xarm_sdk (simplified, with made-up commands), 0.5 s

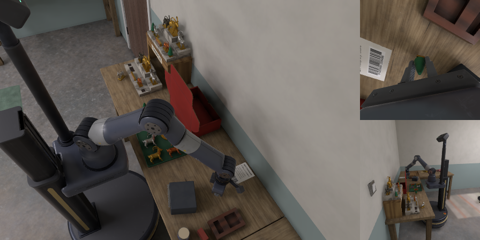R 490 -356 45, 1 0 -100, -74 -67 -1, 29. Base. Camera 122 -691 1147, 27 55 -79, 91 -42 2
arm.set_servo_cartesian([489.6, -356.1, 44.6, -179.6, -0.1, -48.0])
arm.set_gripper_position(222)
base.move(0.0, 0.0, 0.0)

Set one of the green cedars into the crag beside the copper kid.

arm.set_servo_cartesian([446.8, -230.6, 83.1, -179.9, 1.1, -49.5])
arm.set_gripper_position(0)
base.move(-0.1, -0.1, 0.0)
